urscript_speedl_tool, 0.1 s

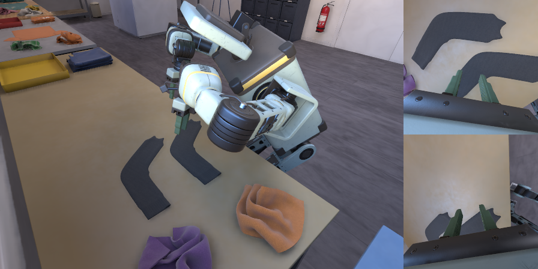R -116 502 935, -23 97 -10, 74 24 63, 39. L -76 501 682, -21 96 -16, 38 23 90, 39. Base. Camera 626, 0 61 79, 100 0 0

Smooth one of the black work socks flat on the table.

speedl(in_tool([-0.067, 0.018, 0.022, -0.10, -0.10, -0.30]), a=5) # right
rq_move(164) # right
speedl(in_tool([-0.091, -0.044, 0.034, -0.13, -0.17, -0.61]), a=5) # left
rq_move(164) # left
set_base([0.000, 0.000, 0.00])
